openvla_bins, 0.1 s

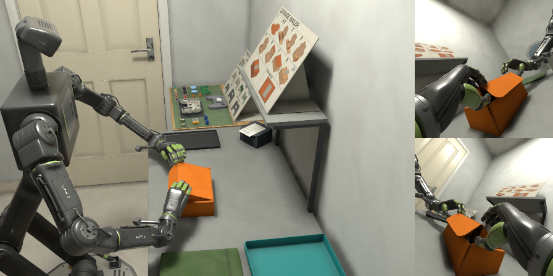R -108 209 1550, 19 -7 98, 19 -98 -11, 42, tips 15 19 124, 21 75 125, 4 76 125, -12 75 122, -27 77 110. L -136 112 1729, 42 78 -46, -29 60 75, 28, tips 16 -31 122, 21 -72 125, 4 -76 125, -13 -73 121, -27 -75 109. Base. Camera 1850, -1 -86 -52

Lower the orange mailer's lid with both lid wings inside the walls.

128 128 128 128 128 128 110 128 128 128 128 128 128 128 128 128 128 128 128 128 128 128 128 129 128 128 128 128 106 128 135 129 128 126 129 128 128 129 128 127 128 128 127 128 128 128 128
